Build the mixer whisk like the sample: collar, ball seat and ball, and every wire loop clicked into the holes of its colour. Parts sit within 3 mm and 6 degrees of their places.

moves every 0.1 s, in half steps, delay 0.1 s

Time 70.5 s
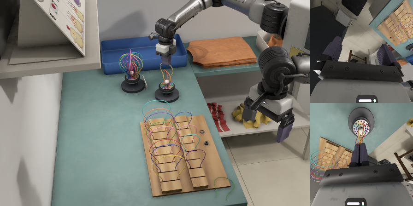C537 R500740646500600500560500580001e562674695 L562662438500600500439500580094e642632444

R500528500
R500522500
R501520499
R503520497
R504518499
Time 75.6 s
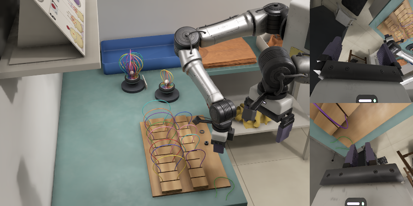C537 R550760517500600501531499595022e520682589 L562662438500600500439500580094e642632444

R524570439
R515580460499496501500e533548450
R507576481
R502558493
R499532499
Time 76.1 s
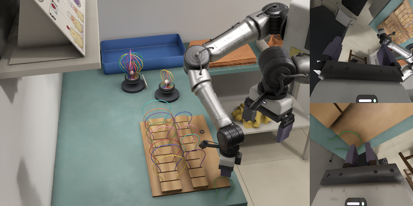C537 R555778505500600500528500596022e529693573 L562662438500600500439500580094e642632444

hold
R499502501
hold
hold
hold
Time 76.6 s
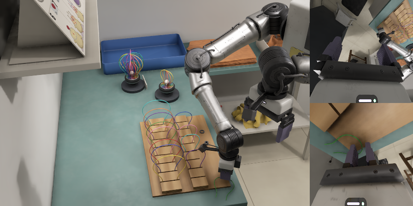C537 R555780505500600500528500596022e530696573 L562662438500600500439500580094e642632444

R500504497500500506500
R500510497496502511500
R501512499496500514500
R501512501498500513500
R500514500498500510500
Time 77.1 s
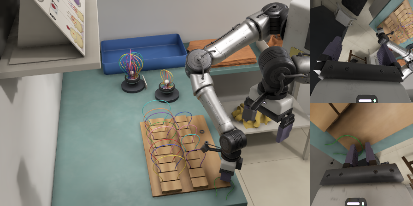C537 R555782505492600498528504596022e531696572 L562662438500600500439500580094e642632444

R500514500500500506500
R500510500
hold
hold
R500506500500502500478
hold
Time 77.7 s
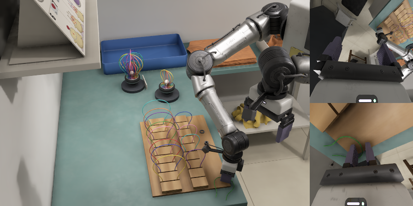C537 R555784505489599498528505596022e532697570 L562662438500600500440500580094e642632444

R500506500500500500500
hold
hold
hold
hold
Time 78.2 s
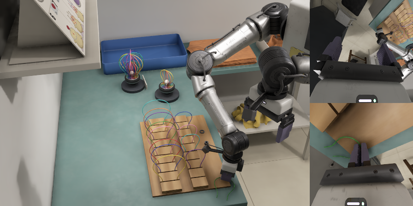C537 R555784505489599498529505596005e532697570 L562662438500600500439500580094e642632444

hold
R500490500
R499464501
R497432505
R495406515503498500500
R494400532506496498500
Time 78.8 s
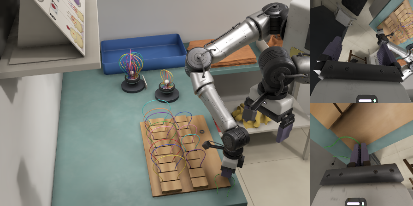C537 R555777505489599498529505596005e530693572 L562662438500600500439500580094e642632444

R491406553507496496500
R487426576510494494500
R482446594513492494500e469450570
R479466606516490494500
R479482615517488493500
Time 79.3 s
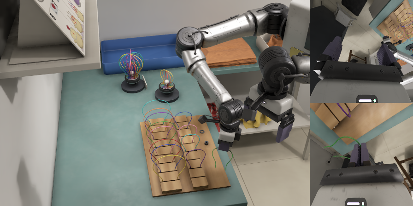C537 R552756521492600504524498597005e521677585 L562662438500600500439500580094e642632444

R480492619517488493500
R478494621519488494500
R477496619519490494500
R477496619519490494500e495480590
R478496621519488494500
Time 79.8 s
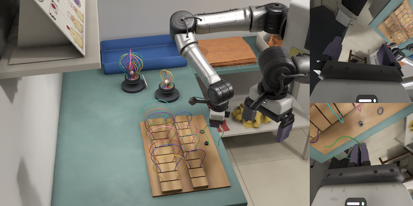C537 R546752550496598518513483598005e516672609 L562662438500600500439500580094e642632444

R477494619519488497500
R477494619519488497500
R477496619519488497500e518506607
R477496619519488497500e527514609
R477496619519488497500e537520617 Le501498499
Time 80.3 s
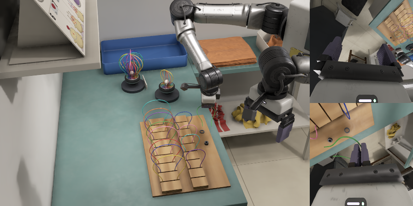C537 R541751581497595532502468595005e519670635 L562662438500600500439500580094e642632444

R477496619519488497500e543514612
R477498619520488498500
R478508611518488500500
R480526598516488500500e545518575
R485546577511492501500e534526550
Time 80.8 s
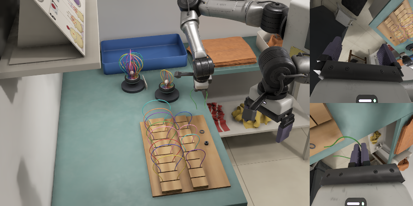C537 R535750611494588547492453588005e529672662 L562662438500600500439500580094e642632444

R488566556508494501500e518532524
R491572535506496500500e501526499
R495566518
R500544506500498500500
R500522500
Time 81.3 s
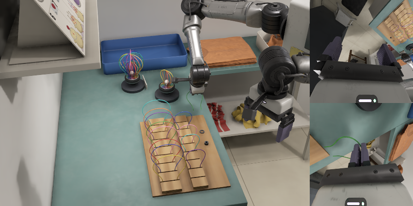C537 R532766625492585552487447584005e533679667 L562662438500600500439500580094e642631444

hold
hold
hold
R501506492497500500500
R503512482494500500500
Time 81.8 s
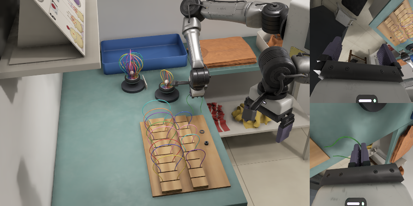C537 R532769625492585552487447584005e533680666 L562662438500600500439500580094e642632444

R504502475490500498500
R505486469485500498500
R505476466476500497500
R506476465472500495500
R505482466469500495500
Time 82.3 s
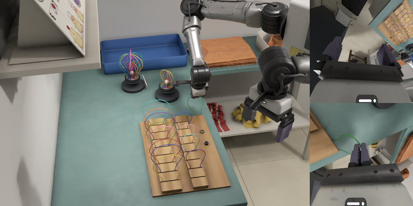C537 R533767618493592540486460590004e533680667 L562662438500600500440500580094e642632444

R506486471469500495500
R504486475472500495500
R506482473472500495500
R505476469472500495500
R505466469472500495500
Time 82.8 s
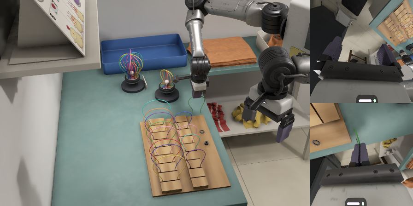C537 R534762610498599514484486598002e538677674 L562662438500600500439500580094e642632444

R504456475478500496500
R501446483485500498500
R498424494493502498500
R494404505
R485398519500506500500
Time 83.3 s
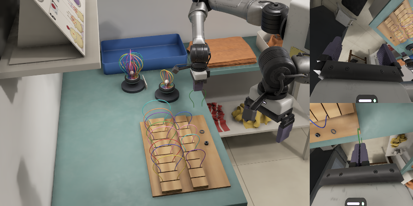C537 R535746605500600500485500599002e544673681 L562662438500600500439500580094e642632444

R474400531500508500500
R462414544501512499500e547498535
R451428559501516499500e549504537
R440448571501522499500e546510531
R433464578501524501500
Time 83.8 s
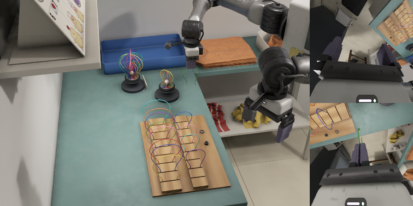C537 R526724616500600499495501600002e556672691 L562662438500600500440500580094e642632444

R428482582501524501500
R428494585501524501500
R428502585501524499500
R433506581500522500500
R445506565501518501500e504504502
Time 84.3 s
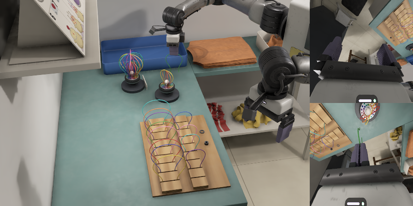C537 R507720638501600499517501599002e564673696 L562662438500600500439500580094e642632444

R460506546501514501500e499504499
R479504524e499504499
hold
R499500501
hold
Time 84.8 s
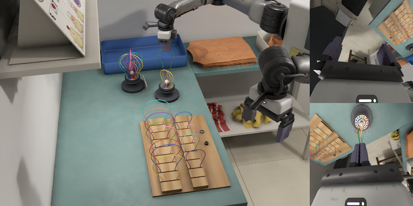C537 R500721646500600500524500597002e565673696 L562662438500600500439500580094e642632444

R500502500501500501500
R500516500505500503500
R501536501508500506500
R501558499
R501572499503500503500
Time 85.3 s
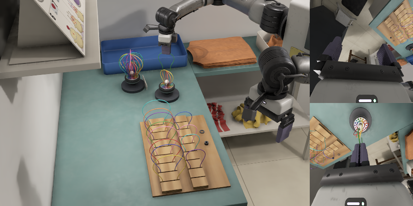C537 R500726646497600503524497597002e564673696 L562662438500600500439500580094e642632444

R500580500
R500576500
R500560500
R500540500
R500526500
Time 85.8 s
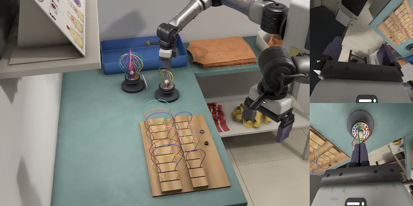C537 R500744646497600504524497597002e561672694 L562662438500600500439500580094e642632444

R501520501
hold
R500504500
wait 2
R500498500500500500512
hold
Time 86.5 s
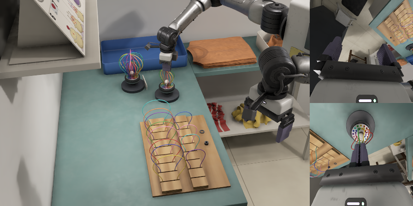C537 R501748646497600504524497597002e560672694 L562662438500600500439500580094e642632444

hold
hold
hold
hold
hold
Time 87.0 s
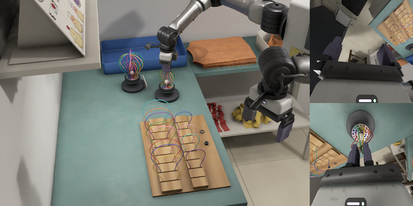C537 R501748646497600504524497597014e560672694 L562662438500600500439500580094e642632444

R499496499497500497500
R496494496492500494500e501510499
R496494490
R497498487497500497500
R499508487499500499500
R501514492
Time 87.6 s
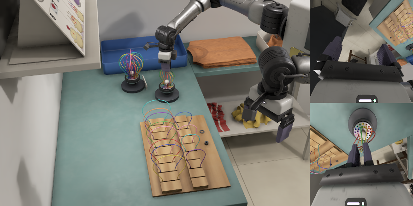C537 R500747644500600500524500597014e559673693 L562662438500600500439500580094e642632444

R503518497
R506520500
R504510502
R503498503
R502496509
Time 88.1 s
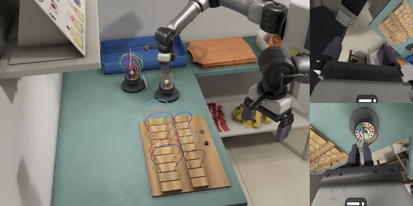C537 R500748643500600500524500597014e558673693 L562662438500600500440500580094e642632444

R502496514
R502502514
R502508509
hold
hold
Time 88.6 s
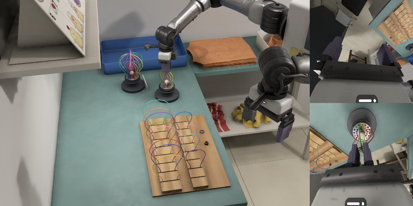C537 R500748646500600500524500597014e560673694 L562662438500600500439500580094e642632444

hold
R500500500500500500486
hold
hold
hold
hold
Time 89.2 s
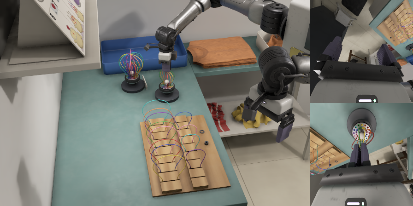C537 R500748646500600500524500597002e560673694 L562662438500600500439500580094e642632444

hold
R500498500
R500494500
R500492500
hold
hold
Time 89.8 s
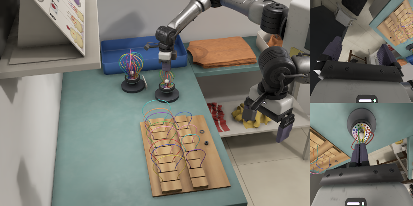C537 R500748646500600500524500597001e560673694 L562662438500600500439500580094e642632444

hold
R500502500
R500506500500500500512
hold
hold
hold
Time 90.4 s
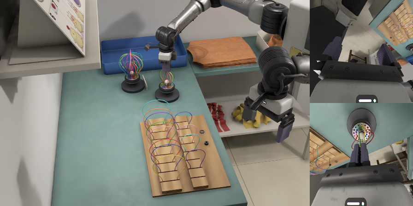C537 R500748646500600500524500597008e560673694 L562662438500600500439500580094e642632444

R500498500
R501486499
R502474493500500500514
R504478478500498500500
R508488458500496500500
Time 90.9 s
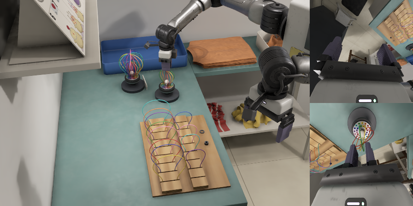C537 R501745645500600500524500597027e561673694 L562662438500600500439500580094e642632444

R514494429500492500500
R520494408500490500500
R522496395500488500500
R525496392500488500500
R524494391500488500500
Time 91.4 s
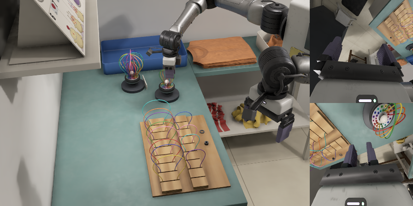C537 R505743624500600500516500599027e552672688 L562662438500600500439500580094e642632444

R522494392499488499500
R522494392499488499500e435494432
R523496394500488500500e436490428
R525494392500488500500
R525494392500488500500
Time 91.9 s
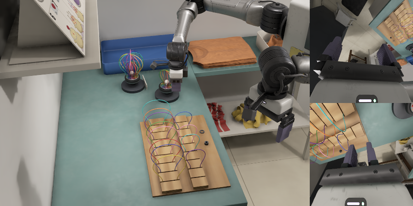C537 R511742595500600500506500600027e536671672 L562662438500600500439500580094e642632444

R522494392499488499500
R522496392500488500500
R522494392500488500500e455494401
R525496392500488500500e462492397
R523500394497488500500
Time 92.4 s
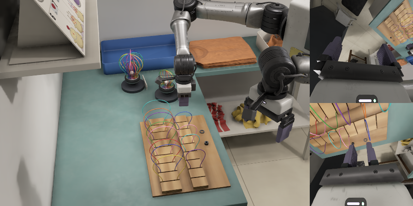C537 R517740567500600501495499600027e522670648 L562662438500600500439500580094e642632444

R522506398497488500500
R520520411500490500500
R516538424500492500500
R512558444
R509570462500496500500
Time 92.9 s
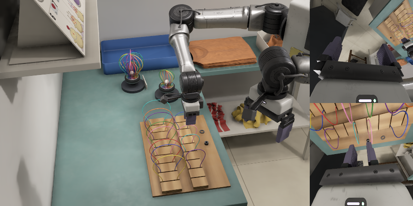C537 R522746544500600500486500599027e517673623 L562662438500600500439500580094e642632444

R507568481
R502554490e501520480
R499530499499500501500e501506492
Re500500500
hold
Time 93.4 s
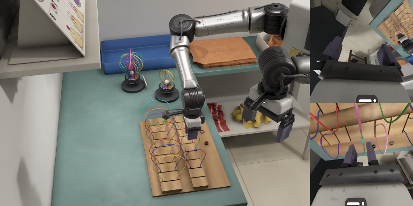C537 R523759540500600500485500599027e517679614 L562662438500600500439500580094e642632444

hold
R500500500500500500473
hold
hold
hold
hold
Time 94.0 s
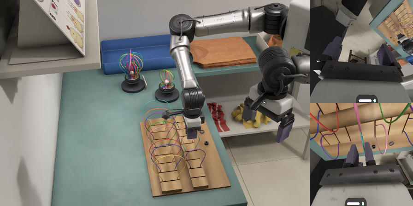C537 R523759540500600500485500599015e517680614 L562662438500600500439500580094e642632444

hold
hold
hold
R500496500
R500476500
R500450500
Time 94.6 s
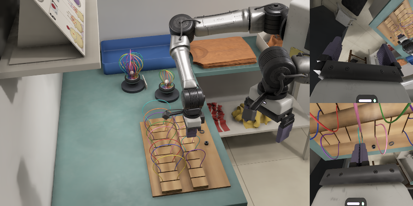C537 R523759540500600500485500599001e517679614 L562662438500600500439500580094e642632444

R499420501
R497402508
R494398521
R494404535
R488418553
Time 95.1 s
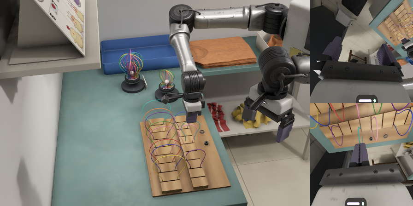C537 R523739542500600500485500599001e516670620 L562662438500600500439500580094e642632444

R484434570
R481454587e519478588
R480468598e526486602
R478482605e533496604
R477494606
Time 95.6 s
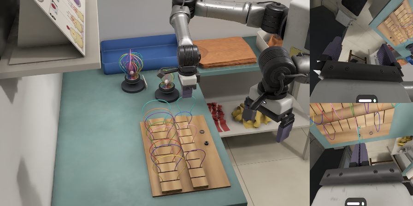C537 R519723561499600500484500599001e521663641 L562662438500600500439500580094e642632444

R477498606
R477496606
R477496606
R477496606
R477498606500502500500
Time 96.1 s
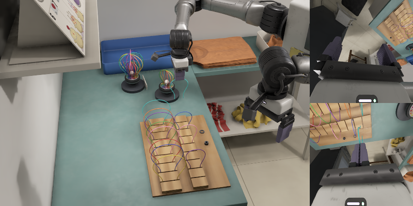C537 R513721589500600500484500599001e533666667 L562662438500600500439500580094e642632444

R477496606
R478496608
R478496608
R477498606
R477498606
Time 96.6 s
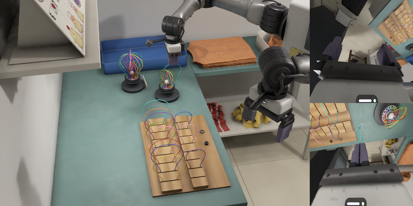C537 R507720617500600499485501599001e550671686 L562662438500600500439500580094e642632444

R477496606e556518536
R478496599e548518530
R483498577e533512519
R488500556e521506511
R494498529e510502505
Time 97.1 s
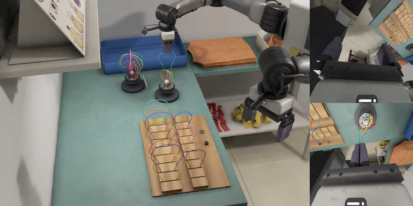C537 R501720642500600499485501599001e563675696 L562662438500600500439500580094e642632444

R498498510e504504502
hold
hold
R500526500
R500554500
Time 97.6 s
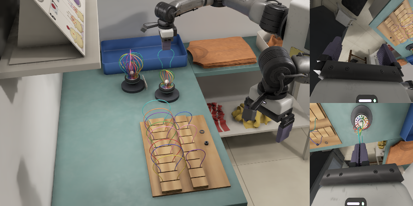C537 R500719646500600500485500599001e565675696 L562662438500600500439500580094e642632444

R501580501
R500590500
R500584500
R500568500500500500500
R500546500
